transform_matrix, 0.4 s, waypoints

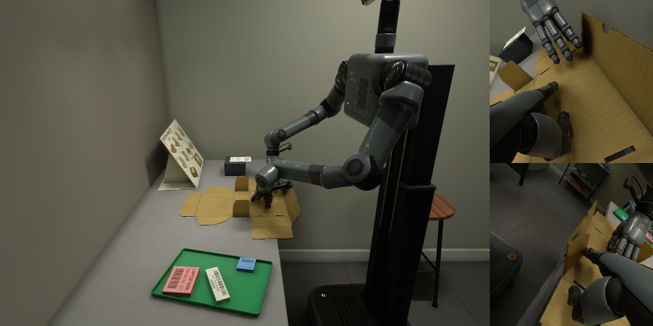R 378 -255 839, 0 -7 -100, 8 99 -7, 68, tips 23 64 110, 34 144 95, 6 153 101, -22 144 96. L 460 -10 814, -1 9 -100, -10 99 9, 62, tips 27 -76 97, 34 -149 88, 6 -159 93, -22 -146 95. Base. Camera 594 1113 1462, -4 -94 -35, -100 5 -2
right matrix: -0.997 0.082 -0.002 0.378 0.082 0.994 -0.073 -0.255 -0.004 -0.072 -0.997 0.839; gripper: 0.068; thumb: 0.023 0.064 0.110; index: 0.034 0.144 0.095; middle: 0.006 0.153 0.101; ring: -0.022 0.144 0.096
left matrix: -0.995 -0.101 -0.007 0.460 -0.102 0.991 0.090 -0.010 -0.002 0.090 -0.996 0.814; gripper: 0.062; thumb: 0.027 -0.076 0.097; index: 0.034 -0.149 0.088; middle: 0.006 -0.159 0.093; ring: -0.022 -0.146 0.095
base: 0.000 0.000 0.000

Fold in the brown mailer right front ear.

right matrix: -0.996 0.091 -0.002 0.409 0.091 0.993 -0.072 -0.266 -0.005 -0.072 -0.997 0.852; gripper: 0.069; index: 0.034 0.149 0.088; middle: 0.006 0.154 0.101; ring: -0.021 0.144 0.097
left matrix: -0.994 -0.106 -0.027 0.458 -0.109 0.983 0.148 -0.004 0.011 0.150 -0.989 0.802; gripper: 0.064; thumb: 0.026 -0.070 0.104; index: 0.034 -0.150 0.086; middle: 0.006 -0.154 0.102; ring: -0.021 -0.141 0.101
